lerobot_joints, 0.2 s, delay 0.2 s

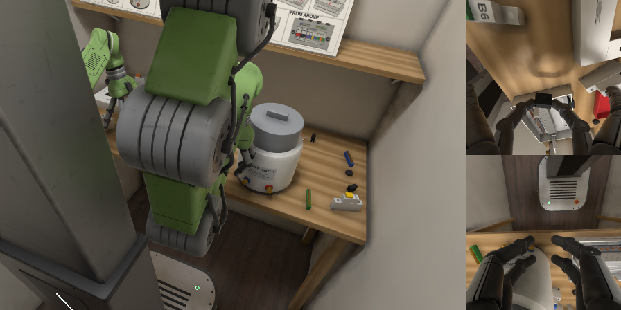R joints -4 -50 39 126 117 152 31, 248 -186 918, 0 0 -100, 0 100 0, 25, tips 19 -21 146, 18 20 147, -18 20 147, -18 -20 147. L joints 18 -31 58 74 144 136 -82, 383 229 859, -3 -27 -96, 96 -28 5, 126, tips 18 98 131, 18 -104 128, -18 -21 150, -18 21 150. Torso joints 770. Base. Camera -255 -330 1442, 70 20 -68, 35 -93 8
{"right_j1.pos": -3.9, "right_j2.pos": -50.0, "right_j3.pos": 38.9, "right_j4.pos": 125.6, "right_j5.pos": 117.0, "right_j6.pos": 151.5, "right_j7.pos": 31.0, "right_grip.pos": 20, "right_thumb_x.pos": 18.5, "right_thumb_y.pos": -20.7, "right_thumb_z.pos": 146.3, "right_index_x.pos": 18.4, "right_index_y.pos": 20.4, "right_index_z.pos": 146.5, "right_middle_x.pos": -18.4, "right_middle_y.pos": 20.4, "right_middle_z.pos": 146.5, "right_ring_x.pos": -18.4, "right_ring_y.pos": -20.3, "right_ring_z.pos": 146.9, "left_j1.pos": 17.8, "left_j2.pos": -31.4, "left_j3.pos": 58.0, "left_j4.pos": 74.3, "left_j5.pos": 143.9, "left_j6.pos": 136.1, "left_j7.pos": -82.1, "left_grip.pos": 100, "left_thumb_x.pos": 18.3, "left_thumb_y.pos": 98.1, "left_thumb_z.pos": 131.2, "left_index_x.pos": 18.4, "left_index_y.pos": -104.0, "left_index_z.pos": 127.7, "left_middle_x.pos": -18.4, "left_middle_y.pos": -20.7, "left_middle_z.pos": 149.7, "left_ring_x.pos": -18.4, "left_ring_y.pos": 20.9, "left_ring_z.pos": 149.7, "t1.pos": 770.0, "forward.pos": 0.0, "left.pos": 0.0, "turn_left.pos": 0.0}

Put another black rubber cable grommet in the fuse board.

{"right_j1.pos": -3.9, "right_j2.pos": -50.0, "right_j3.pos": 38.9, "right_j4.pos": 125.6, "right_j5.pos": 117.0, "right_j6.pos": 151.5, "right_j7.pos": 31.0, "right_grip.pos": 20, "right_thumb_x.pos": 18.5, "right_thumb_y.pos": -20.8, "right_thumb_z.pos": 146.3, "right_index_x.pos": 18.4, "right_index_y.pos": 20.3, "right_index_z.pos": 146.6, "right_middle_x.pos": -18.4, "right_middle_y.pos": 20.4, "right_middle_z.pos": 146.5, "right_ring_x.pos": -18.4, "right_ring_y.pos": -20.4, "right_ring_z.pos": 146.9, "left_j1.pos": 28.7, "left_j2.pos": -32.3, "left_j3.pos": 66.4, "left_j4.pos": 56.4, "left_j5.pos": 133.4, "left_j6.pos": 145.0, "left_j7.pos": -118.4, "left_grip.pos": 100, "left_thumb_x.pos": 18.3, "left_thumb_y.pos": 98.0, "left_thumb_z.pos": 131.4, "left_index_x.pos": 18.4, "left_index_y.pos": -104.0, "left_index_z.pos": 127.7, "left_middle_x.pos": -18.4, "left_middle_y.pos": -6.3, "left_middle_z.pos": 145.6, "left_ring_x.pos": -18.4, "left_ring_y.pos": 7.7, "left_ring_z.pos": 146.3, "t1.pos": 770.0, "forward.pos": 0.1, "left.pos": 0.2, "turn_left.pos": 0.0}
